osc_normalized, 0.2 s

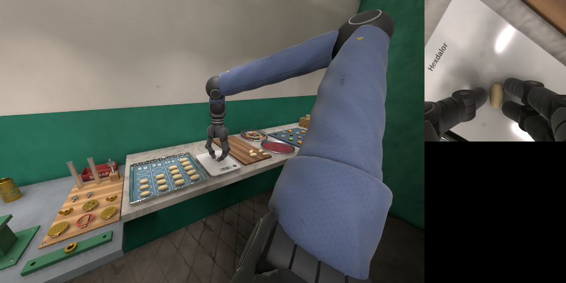R 455 -654 43, 0 0 -100, -100 -5 0, 17, tips 0 -21 177, 15 19 178, -15 19 178. Base. Head -56 22. Camera 104 -84 406, 51 -77 -38, -83 -56 0

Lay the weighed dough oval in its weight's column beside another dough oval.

[0.000, 0.000, 0.000, 0.000, 0.000, 0.000, 0.76, 0.000, 0.000, 0.000, 0.000, 0.000, 0.000, 0.000, 0.000, 0.000, 0.000, 0.000, 0.000, 0.000, 0.000]
